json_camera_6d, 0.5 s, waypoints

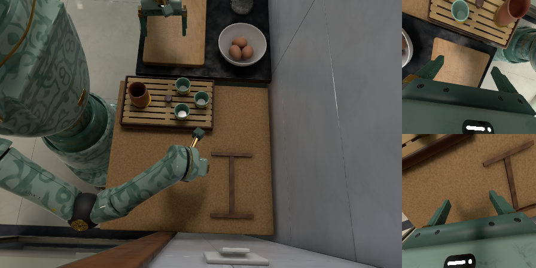R -35 94 826, 4 14 99, 98 18 -7, 90. L -114 -322 861, -3 49 87, -100 4 -6, 110. Base. Camera 914, 4 -30 -95
{"right": {"position": [-0.035, 0.094, 0.826], "rotation": [0.189, -0.974, 0.125, 0.981, 0.182, -0.067], "gripper": 0.090}, "left": {"position": [-0.114, -0.322, 0.861], "rotation": [0.061, 0.869, -0.491, -0.998, 0.037, -0.058], "gripper": 0.110}, "base": [0.000, 0.000, 0.000]}

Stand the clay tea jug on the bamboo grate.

{"done": true}
